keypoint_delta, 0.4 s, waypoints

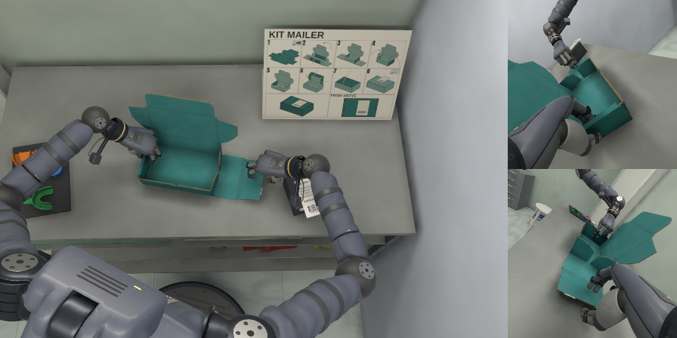R 37 1279 473, -20 98 7, -92 -22 32, 37, tips 15 21 124, 24 73 125, 6 73 125, -10 40 66, -21 39 60. L -305 1275 533, 2 100 1, -99 2 16, 3, tips 15 -34 124, 23 -51 124, 6 -52 124, -10 -43 55, -22 -41 51. Base. Camera 1314, 1 93 36, 100 -1 0

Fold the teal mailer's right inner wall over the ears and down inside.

R482506504477500505470485499t500500500i500501500m500500500r500500500l501500500 L499513501503500495494500496t505462481i496516492m499516490r500500500l500500500 B500500500
